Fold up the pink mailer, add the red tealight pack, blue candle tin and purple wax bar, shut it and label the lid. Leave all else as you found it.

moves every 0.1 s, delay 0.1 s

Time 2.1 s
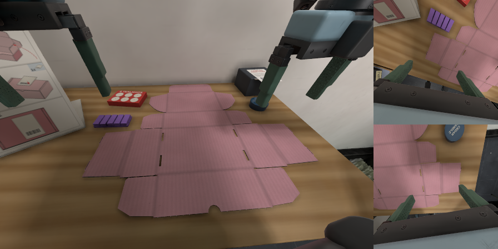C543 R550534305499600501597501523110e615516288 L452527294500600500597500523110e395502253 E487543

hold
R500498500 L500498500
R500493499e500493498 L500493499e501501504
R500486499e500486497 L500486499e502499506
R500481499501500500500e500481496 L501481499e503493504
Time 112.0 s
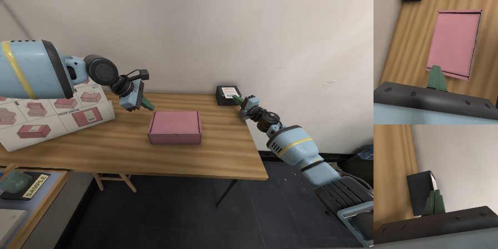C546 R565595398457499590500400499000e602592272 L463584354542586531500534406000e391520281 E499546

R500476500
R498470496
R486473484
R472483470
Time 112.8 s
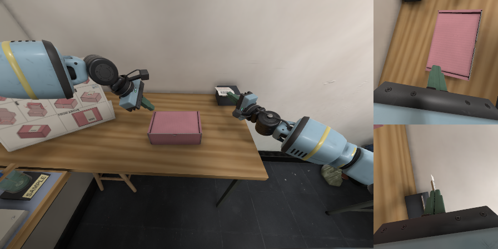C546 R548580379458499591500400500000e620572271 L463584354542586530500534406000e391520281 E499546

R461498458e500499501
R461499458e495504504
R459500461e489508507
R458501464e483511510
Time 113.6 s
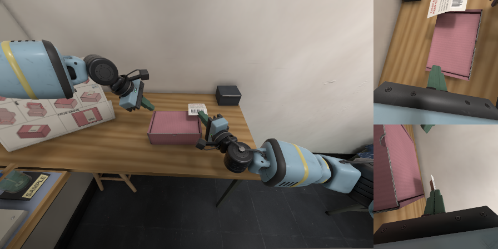C546 R511583347457500590500400500000e610577277 L463584354542586530500534406000e391520281 E499546

R463509484e467517510
R472507487e474513507
R484504492e486507503
R494502498e494503501
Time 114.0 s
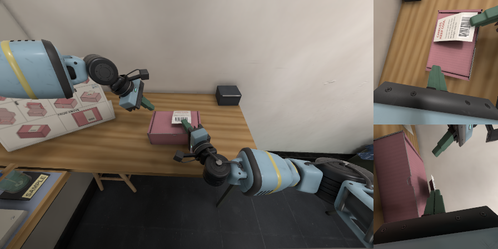C546 R497586341457500590500400500000e597584282 L463584354542586531500534406000e391520281 E499546

Re498500500
R500500500
hold
hold
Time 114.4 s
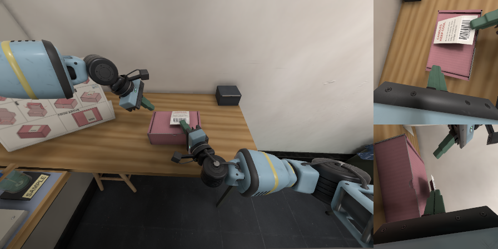C546 R496587340457500590500400500000e595585282 L463584354542586531500534406000e391520281 E499546

R500506500 L520506504
R500512499 L541511509e532501520
R500513499 L552514511e542501523
R500510499 L552513511e543504521
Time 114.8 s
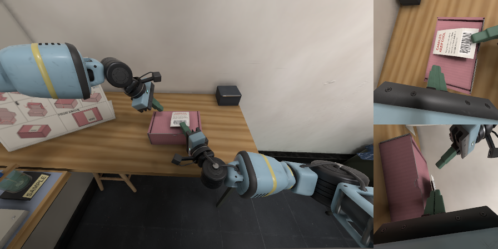C546 R496590340457500590500400500000e595587281 L475588357542586530500534406000e398520286 E499546

L542517507e536509517
R499502500 L531518505e527508511
L516518502
R500500500500500500510 L505513501
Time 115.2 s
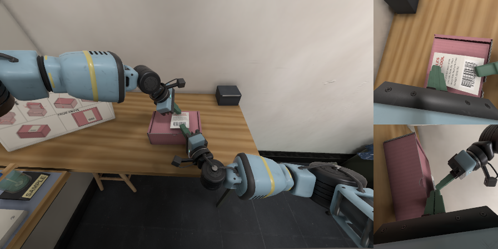C546 R495592340457500590500400500000e595588280 L492595360542586530500534406000e414523293 E499546

R500498500 L500508500
R500499500499500500508
R500500500
R501501498
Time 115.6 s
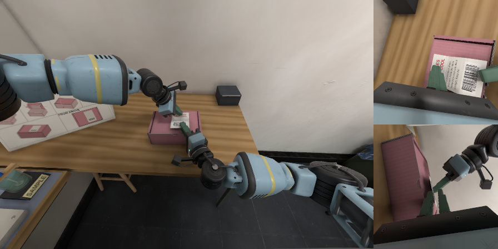C546 R495590340457499591500400499013e595588281 L492596360542585531500534406000e415524294 E499546

R506500487
R514500477499500500500e515499492 L499505500
R530495481495500498500 L499496501
R544488492490500495540 L500489497
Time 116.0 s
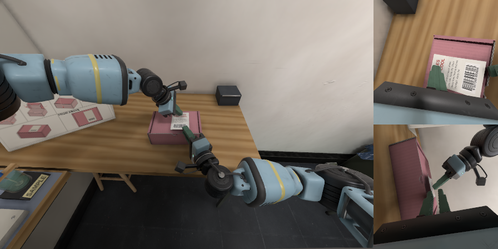C546 R500590333457501590500400501014e598588279 L492596360542585531500534406000e415524294 E499546

R552484501486500493540e550458488 L500490481
R554482507484500492540e548447487 L499499466
R552481510483500492500e543445483 L499508474
R548482512483500492500e535448481 L500513490
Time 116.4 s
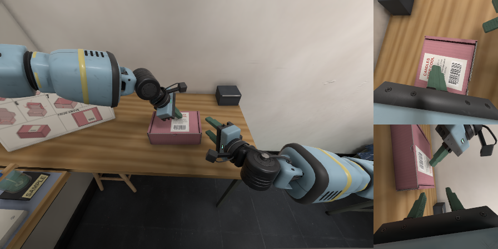C546 R523583334459525588489403522056e618571273 L492594351542585531500534406000e412519292 E499546

R543484512484500492500 L500512498
R537487510486500493500 L500507499
R524491505490500496500 L500499499
R510497502 L500489499e499492497
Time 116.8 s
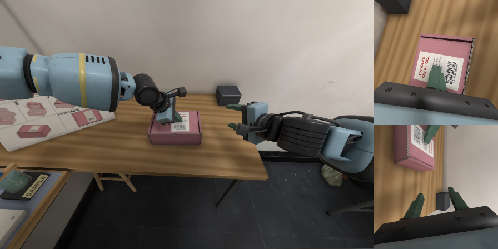C546 R540576338463547580479412542060e631551265 L492596350542585531500534406000e411519291 E499546

L500488487e495488494
L500496470e487491492
L500508471e490499496
L500514486e497503500
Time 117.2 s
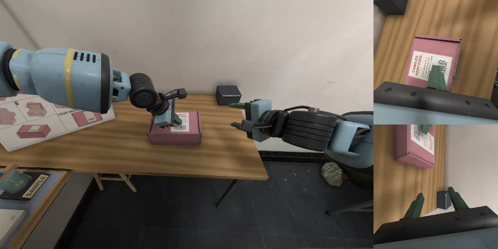C546 R541576338463549579479413544060e632549264 L492594341542585531500534406000e409515289 E499546

L500515496e501505502
L500507500e500503501
L499495500e499498499
L496479499e494491494
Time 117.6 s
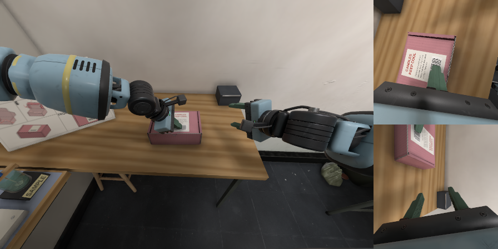C546 R541575338463549579479413544060e632549264 L492596339542585531500534406000e408516289 E499546

L480469494e473496486
L459471487500500500540
L446475484500500499540e444506468
L443477483500500499540e445512464
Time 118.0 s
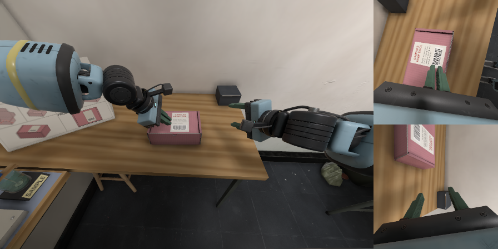C546 R541575338463549579479413544060e632549264 L480585336542585531500534406013e397514283 E499546

L442478483500500500540e450512460
L442479483e455516458
L449481485e463519462
L457485488e474513468
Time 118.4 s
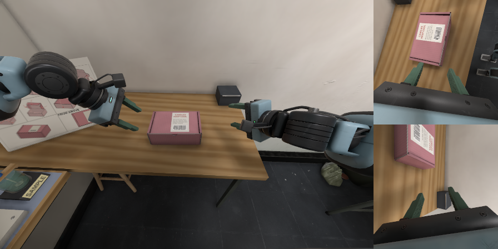C546 R541576338463549579479413544060e632549264 L455575328542585531501534406060e374520265 E499546

L473491493e485506479
L490496497
hold
hold
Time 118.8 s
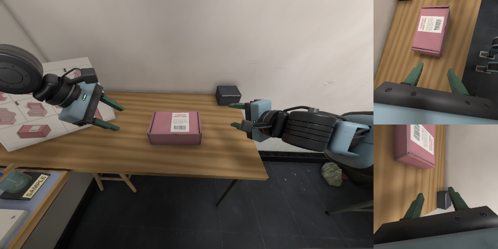C546 R541576338463549579479413544060e632549264 L445572325542585531500534406060e366524256 E499546

hold
hold
hold
hold
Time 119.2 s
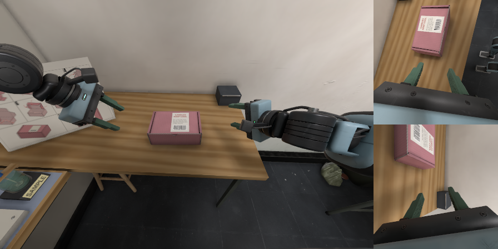C546 R541576338463549579479413545060e632549264 L445572325542585531500534406060e366524256 E499546

hold
hold
hold
hold
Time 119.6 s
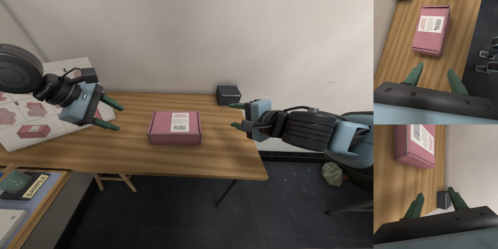C546 R541576338463549579479413545060e632549264 L445572325542585531500534406060e366524256 E499546

done
